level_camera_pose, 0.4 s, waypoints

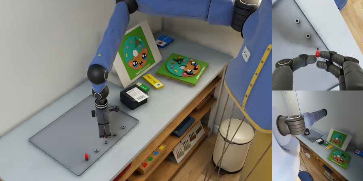R -150 1198 1147, 0 100 -2, 23 -2 -97, 2, tips 0 -14 159, 15 14 161, -15 8 159. Camera 1276, 1 63 78, 100 -1 0
R463799537500600498523498403002t500500500i500500500m500500500

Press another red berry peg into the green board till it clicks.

R470788548501600498523498403000t500504498i500494497m500500501
